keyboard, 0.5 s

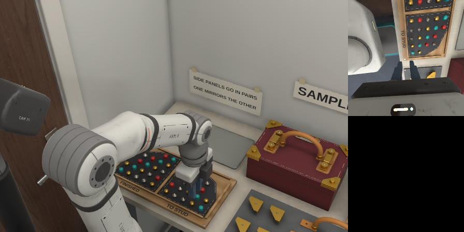R 12 915 757, 0 100 0, 54 0 84, 20. Camera 1849, -3 65 76, 100 5 0

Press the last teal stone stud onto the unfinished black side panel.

esc
